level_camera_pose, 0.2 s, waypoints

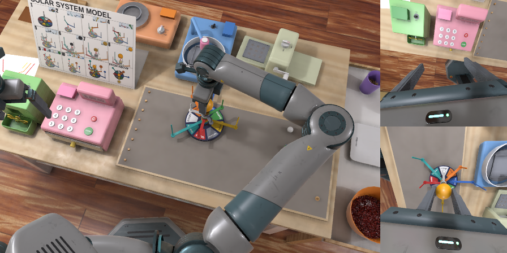R 46 998 483, 0 100 0, 40 0 92, 48. L -494 873 390, 0 100 0, 100 0 4, 128. Base. Camera 1177, -1 93 37, 100 1 0
R512749371500600500540500592048 L376718348500600500600500504128 B500500500

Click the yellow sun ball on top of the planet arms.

R512751371500600500540500592038
